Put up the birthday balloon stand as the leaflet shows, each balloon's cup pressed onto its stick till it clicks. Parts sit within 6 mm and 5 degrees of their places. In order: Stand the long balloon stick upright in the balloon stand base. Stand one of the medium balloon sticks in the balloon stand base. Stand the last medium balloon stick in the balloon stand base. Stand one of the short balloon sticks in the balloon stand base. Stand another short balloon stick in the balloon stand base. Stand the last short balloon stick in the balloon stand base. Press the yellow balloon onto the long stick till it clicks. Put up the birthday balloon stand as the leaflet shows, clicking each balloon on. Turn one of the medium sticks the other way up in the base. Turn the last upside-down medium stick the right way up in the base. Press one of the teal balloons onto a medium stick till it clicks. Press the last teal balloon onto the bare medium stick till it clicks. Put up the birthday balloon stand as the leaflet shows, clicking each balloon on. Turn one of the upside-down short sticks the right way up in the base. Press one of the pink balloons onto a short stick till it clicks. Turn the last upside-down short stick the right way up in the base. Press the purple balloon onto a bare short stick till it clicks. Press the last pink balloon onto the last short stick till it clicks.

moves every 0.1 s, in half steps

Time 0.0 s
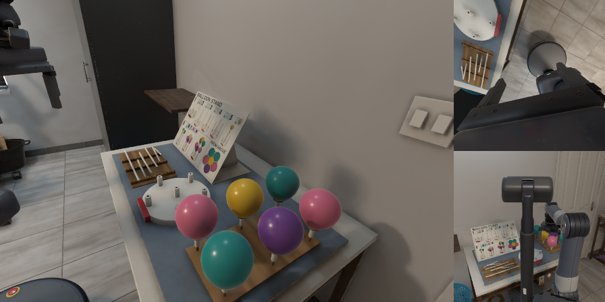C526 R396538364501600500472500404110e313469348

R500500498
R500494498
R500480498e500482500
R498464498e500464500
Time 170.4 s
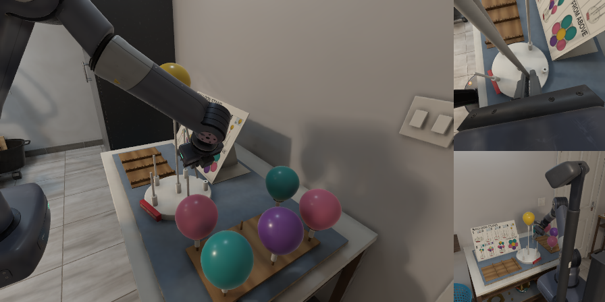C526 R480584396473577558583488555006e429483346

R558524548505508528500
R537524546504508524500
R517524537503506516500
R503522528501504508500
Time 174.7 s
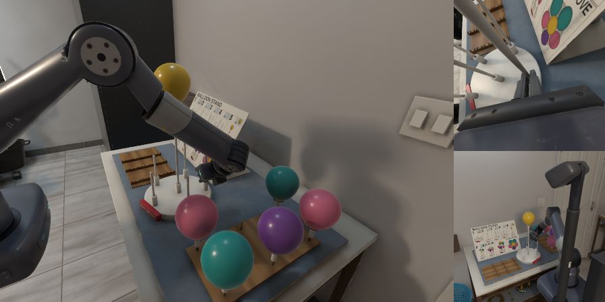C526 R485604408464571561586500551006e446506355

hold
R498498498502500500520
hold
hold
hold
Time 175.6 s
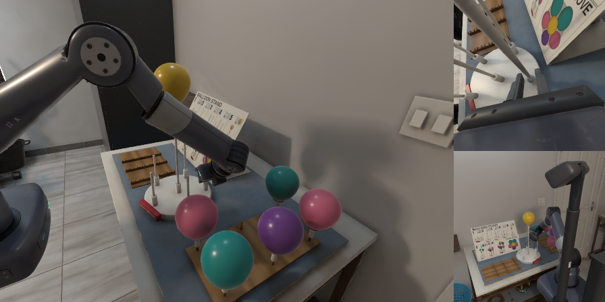C526 R485604408464570561586500551026e446506354

R520466476500502498500
R534460477499504496500
R551458488501508494500
R568458503502516491500
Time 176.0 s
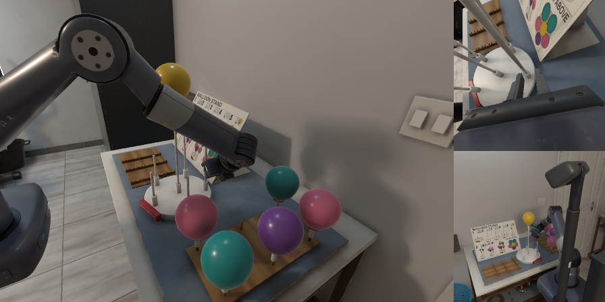C526 R493596404468571562588498548026e446504351

R575458510504520487540
R568460505502522487540
R557460487498524488540
R541460460493528487540
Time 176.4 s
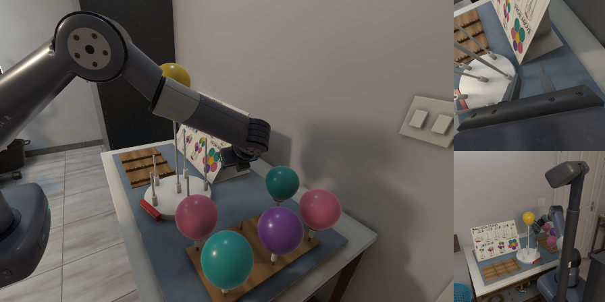C526 R508587405485573567594490533044e445502349

R537456438489534484540
R547452428488544480540
R562454429490550478540
R567464432490550480540
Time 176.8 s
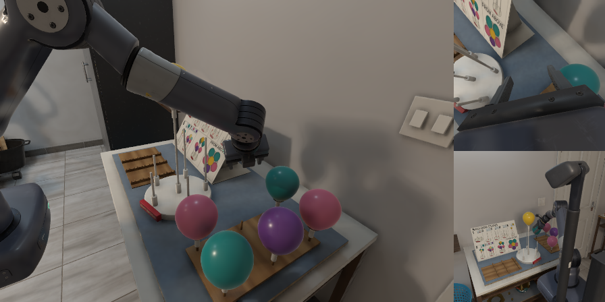C526 R519578391515578561597478504080e437490343

R566474439490546481500
R558482450491540483500
R547492460493532487500
R539498472496524489500
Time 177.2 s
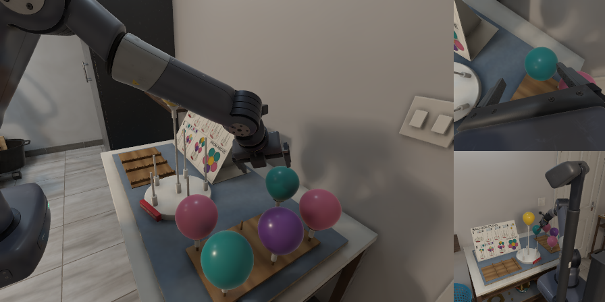C526 R531574380541578548591466477110e434487341

R532504484497516493500
R522510498499508496500
R511514504500504498500
R503508504
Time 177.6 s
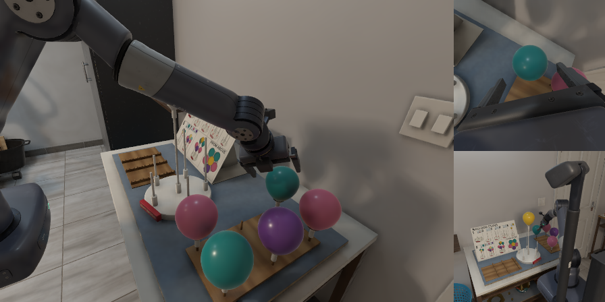C526 R537576378547577544588463471110e436489342

hold
hold
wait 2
R507510507
R517522513
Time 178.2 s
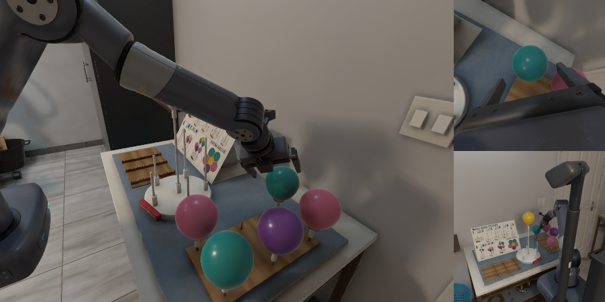C526 R538577379547577543588462471110e437490342

R524536520
R527540525
R527542525
R525540522
